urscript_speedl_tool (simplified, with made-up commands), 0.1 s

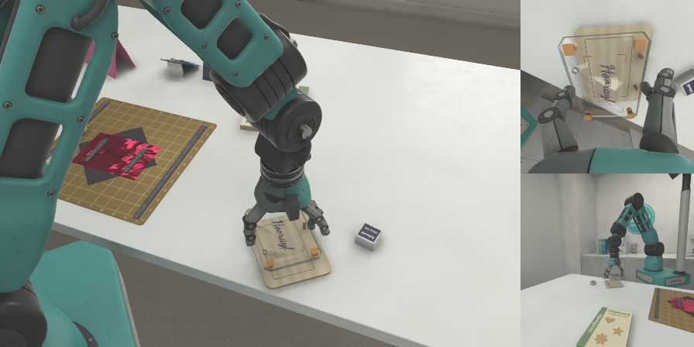R 19 567 454, 0 100 0, 96 0 29, 85, tips 0 -51 123, 19 70 121, 0 49 124, -19 65 122. Camera 623, -2 70 72, 100 3 0

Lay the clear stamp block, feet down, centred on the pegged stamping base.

speedl(in_tool([0.002, 0.003, 0.081, 0.00, 0.00, 0.00]), a=5)
rq_move(85)
set_thumb([0.000, 0.000, 0.000])
set_index([0.000, 0.000, 0.000])
set_middle([0.000, 0.000, 0.000])
set_ring([0.000, 0.000, 0.000])
